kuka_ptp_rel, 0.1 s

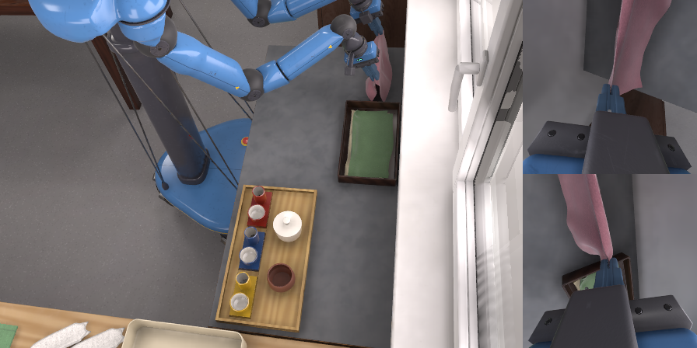R joints -29 28 84 -12 -90 -63, 620 33 118, 42 0 -91, 91 -1 42, 2. L joints 2 19 99 2 -93 -93, 623 233 117, 42 -1 -91, -91 1 -42, 2. Torso joints 601. Base. Camera 645 -1162 1479, -20 50 -84, 98 16 -14

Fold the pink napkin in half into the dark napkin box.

R: PTP_REL {A1 -0.47, A2 -1.17, A3 2.89, A4 -1.46, A5 0.78, A6 -0.27}
R: GRIP(3.6)
L: PTP_REL {A1 -0.11, A2 -1.23, A3 2.80, A4 0.00, A5 1.33, A6 0.29}
L: GRIP(3.6)
